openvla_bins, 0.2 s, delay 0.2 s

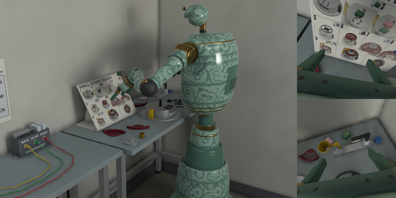R 163 -171 2623, -53 60 60, 60 -23 77, 110. L -191 -16 2099, -59 61 52, 47 -27 84, 110. Base. Camera 784, 0 -96 -29

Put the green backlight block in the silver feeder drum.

128 139 132 128 128 128 255 128 139 131 128 128 128 255 128 128 128
